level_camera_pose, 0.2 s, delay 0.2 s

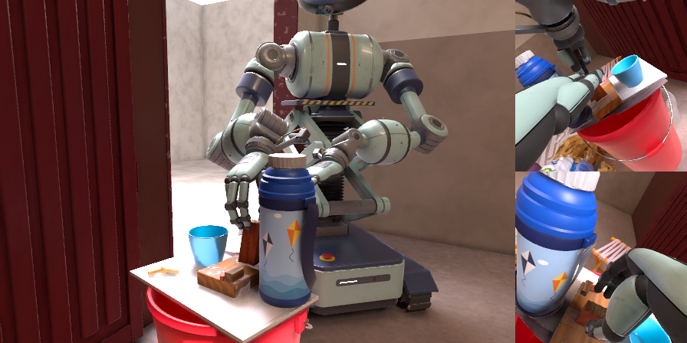R -7 199 667, 9 98 -20, -61 -11 -79, 40, tips 15 20 124, 24 74 125, 6 74 125, -10 40 66. L 109 224 810, -20 96 -21, 64 29 71, 30, tips 55 -104 75, 27 -143 97, 5 -153 102, -17 -145 98. Camera 634, 0 16 99, 100 -1 0
R498550417509598480439489421040t500500500i500500500m500500500r500500500 L527556453480596479564529571030t500500500i500500500m500500500r500500500

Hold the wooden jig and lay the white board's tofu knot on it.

R486544416507599487456491411042t500499500i500501500m500501500 L527556453480596479564529571029t501500500m500501501
